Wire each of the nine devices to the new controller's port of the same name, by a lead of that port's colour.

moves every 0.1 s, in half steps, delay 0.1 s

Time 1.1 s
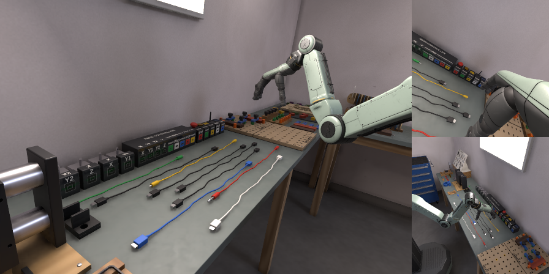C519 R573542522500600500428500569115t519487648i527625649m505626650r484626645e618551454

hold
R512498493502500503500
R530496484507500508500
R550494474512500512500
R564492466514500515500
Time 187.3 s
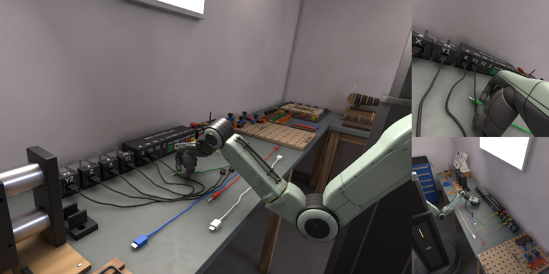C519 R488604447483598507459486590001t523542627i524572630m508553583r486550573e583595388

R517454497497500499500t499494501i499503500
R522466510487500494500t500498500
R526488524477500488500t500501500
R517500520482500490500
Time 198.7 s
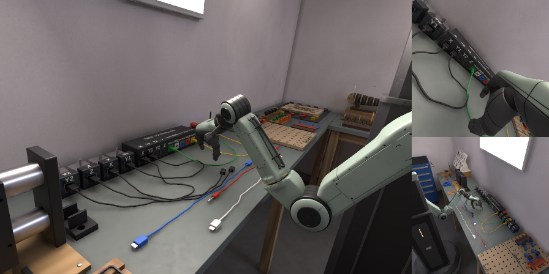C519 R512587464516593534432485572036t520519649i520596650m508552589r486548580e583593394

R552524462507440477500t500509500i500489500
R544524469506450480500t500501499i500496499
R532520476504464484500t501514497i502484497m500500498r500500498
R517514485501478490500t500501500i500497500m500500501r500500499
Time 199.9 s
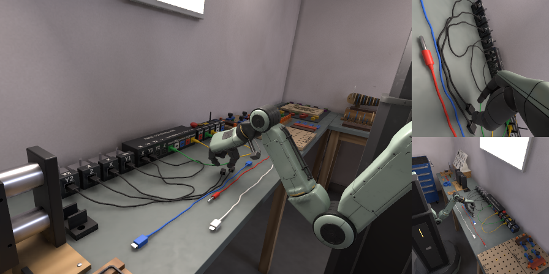C519 R524594455516586548403505524010t519536648i521577649m508553589r486548579e596599389

R499526505499498494500t500497501r500500501
R500526500
R500518500
Ri500501500
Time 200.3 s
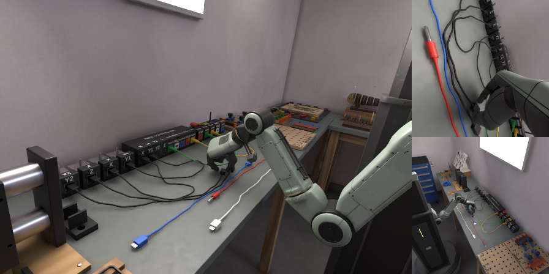C519 R524599457520586547403511522011t519534649i521577650m508553590r486548580e597600390

hold
Ri500502501
hold
Rt500504500i500500501
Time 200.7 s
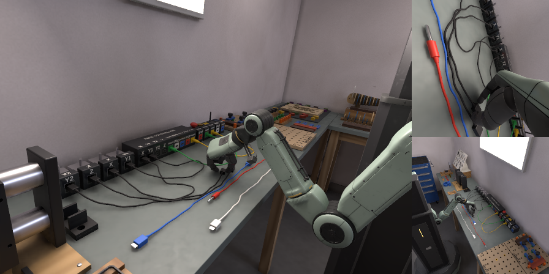C519 R524600457519586547403510522012t519534649i521577650m508553590r486548580e597600389

Rt500506500i500496500
Rt500506500i500495500
R503506501499500498500t500506500i501494500
Rt500501500i500496500
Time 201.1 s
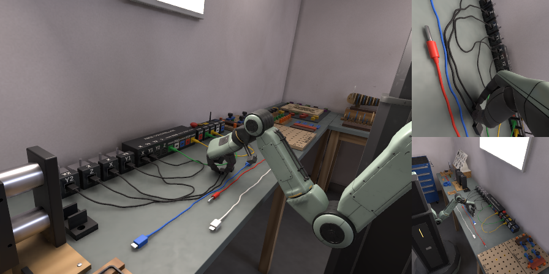C519 R524599457519586547403510522006t519538649i521575650m508553590r486548580e597600389

Rt501509497i502490497m500500499r500500499
Rt502518494i503481494m500499496r500500496
Rt502524492i504475491
Rm500500496r500500496
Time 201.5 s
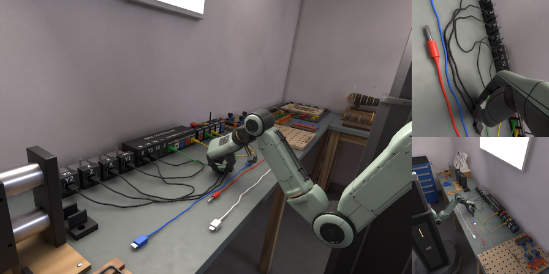C519 R524599457519586547403510522003t519541649i521573651m508552588r486549578e597600389

Rt503523492m500500496r500500497
Rm500500496r500500497
Rm500500496r500501497
hold
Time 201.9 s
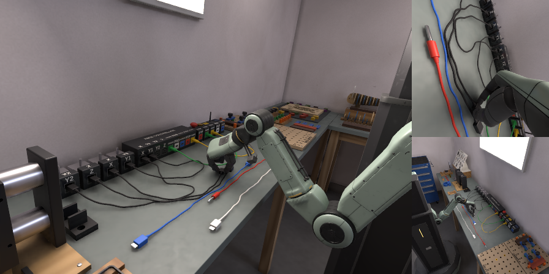C519 R524599457519586547403510522002t519541649i521573651m508552583r486549573e597600389

R497502499m500500496r500501497
R490494495500500500500
R478490487m500500497r500501497
R467490485t502518495i503482494m500501497
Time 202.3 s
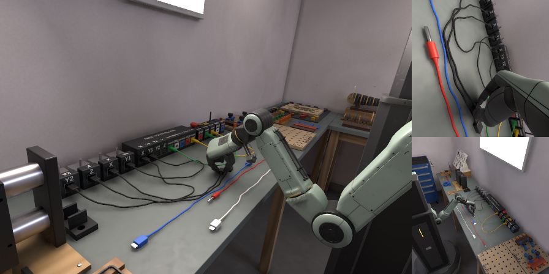C519 R523599456519586547403510522002t519541649i521572651m508552578r486550570e596599390

R465496484t502511497i502489497r500501498
R470506485m500501499r500501499
R480510491
hold
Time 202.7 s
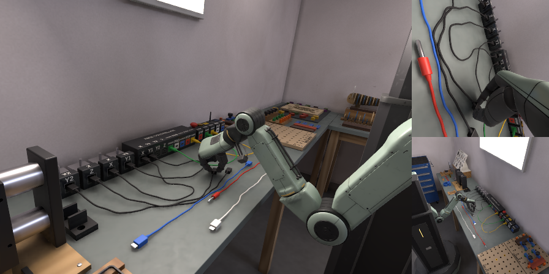C519 R516599453520586547403510522004t519540649i521573651m508554576r486551567e592598389

hold
hold
R500498500t501506498i501493498
Rt500501500i500499500
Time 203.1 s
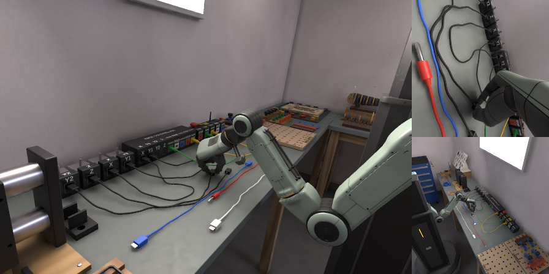C519 R515599453519586547403510522004t519540649i521573651m508554576r486551567e592598389

R500498500t500499500i500501500
R502494499
R507474496i500501500
R511458491501500502500t501499500i500501500
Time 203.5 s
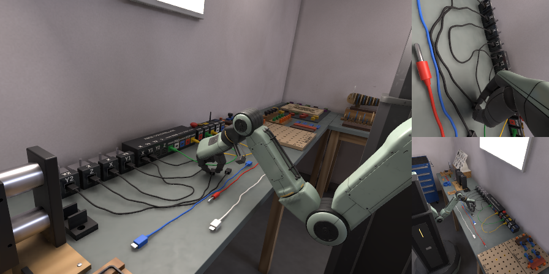C519 R515598452519586547403510522007t519538649i521575651m508554576r486551567e591598389

R505466490502500511500t500496500i499505500
R498484489501500518500t500493499i499507499m500499506r500498505
R499496494501500513500i499505499m500499505r500499506
Rm500499509r500499506
